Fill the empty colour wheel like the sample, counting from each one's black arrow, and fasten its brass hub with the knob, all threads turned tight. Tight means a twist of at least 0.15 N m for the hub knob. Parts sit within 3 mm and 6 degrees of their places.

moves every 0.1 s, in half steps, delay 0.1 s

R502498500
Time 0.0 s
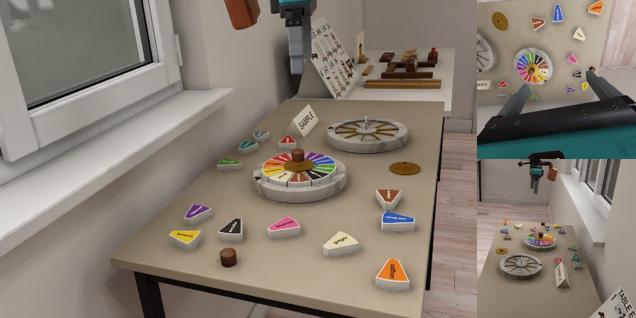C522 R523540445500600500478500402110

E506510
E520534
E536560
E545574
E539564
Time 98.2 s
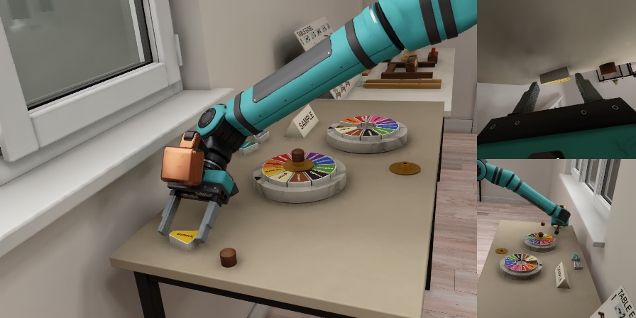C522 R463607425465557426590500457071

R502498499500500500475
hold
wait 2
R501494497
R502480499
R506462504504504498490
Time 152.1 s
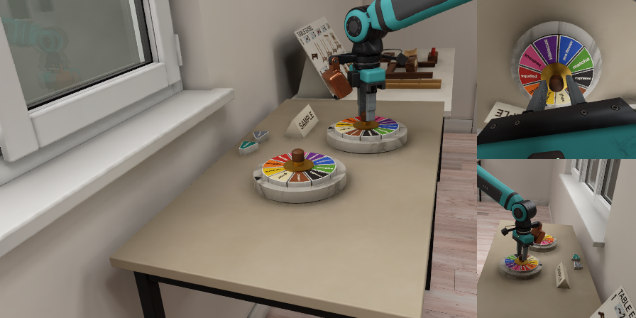C522 R571597534499600500519500402037

R500496498500564500500
R501496496500600500500
R502496496500626500500
R502496498500636500500
R501496497500638500500
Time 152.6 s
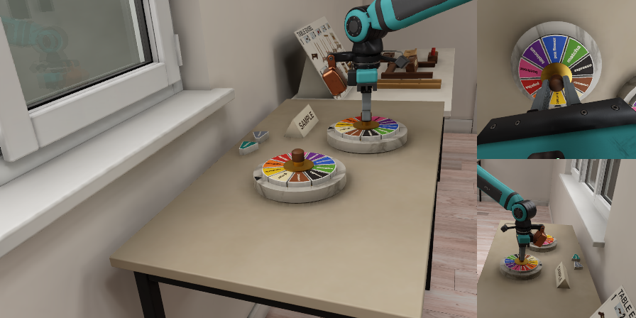C522 R571597534499600500468499405026

R501496497500638500500
R502496496499636499500
R501496496498636499500
R502496496498638499500
R501496496498638500500
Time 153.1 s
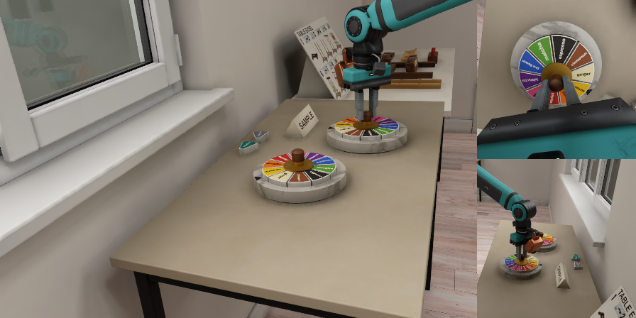C522 R571597534499600500403499477026

R502496496498638500500
R502496498498638500500
R501496497500638500500
R501496497499636498500
R501496499499616499500
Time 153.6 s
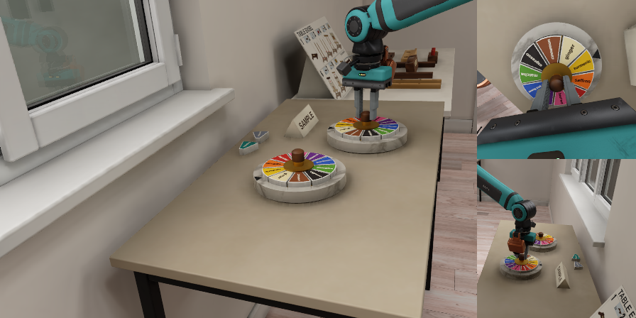C522 R571597533499600500430499571027

R502496497498590499500
R503496497500556500500
hold
hold
R501498496
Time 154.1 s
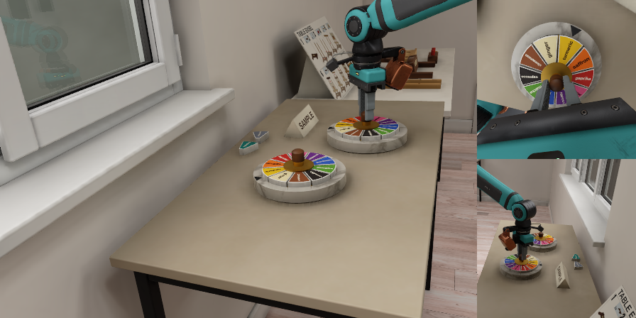C522 R571596534499600500483500599026

hold
hold
R501498496500500500524
hold
hold
hold
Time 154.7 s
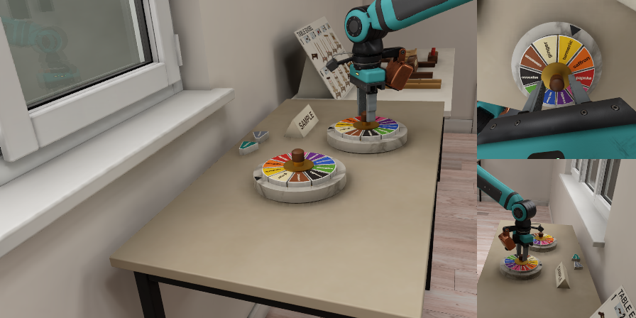C522 R571597533499600500484500599050

R502488500
R502472498
R502442498504500503500
R501408496511500508500
R506378491524500516500
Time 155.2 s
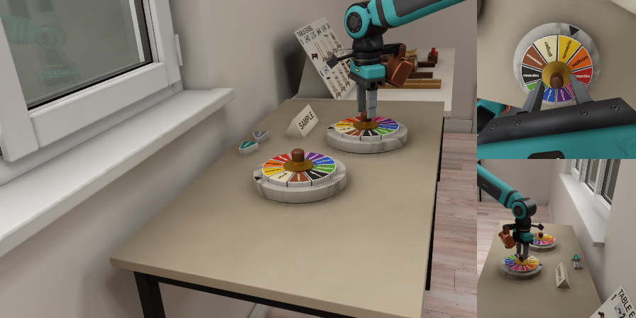C522 R571593533499600501484499599050

R513364480538500527500
R524368463549500534500
R535386449558500540500
R539412441560500542500
R543444439555500538500
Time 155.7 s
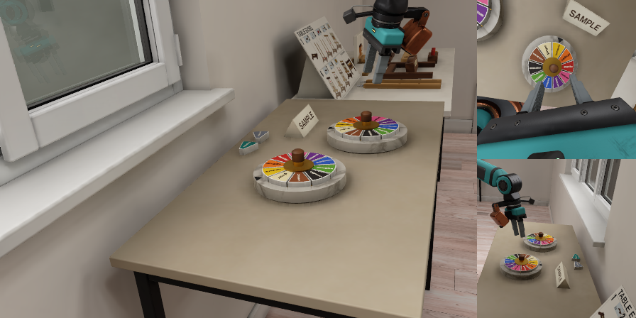C522 R574567529480594527487470595050

R537472446545500530500
R526498462528500519500
R514510479
R506512492
hold
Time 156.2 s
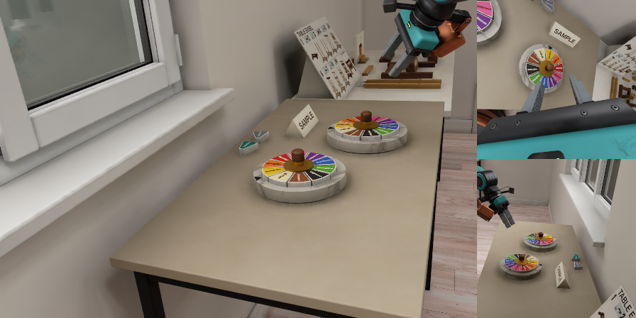C522 R580561519463577553496442581050

hold
hold
hold
hold
hold
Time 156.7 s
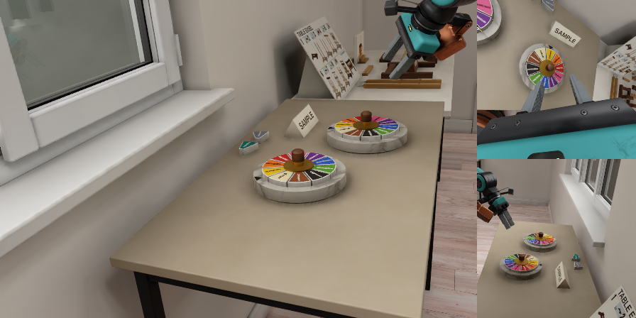C522 R581562519463576553496442581050

R502498498
hold
hold
hold
hold
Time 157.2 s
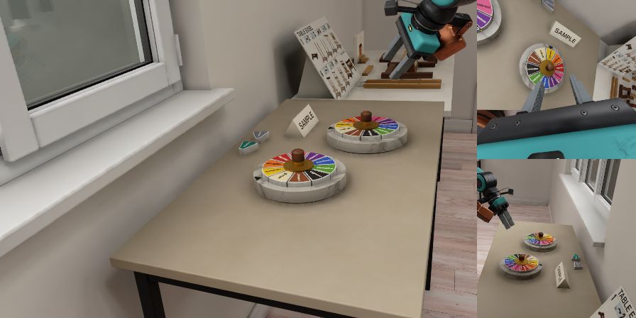C522 R581562519463576553496442581050

done
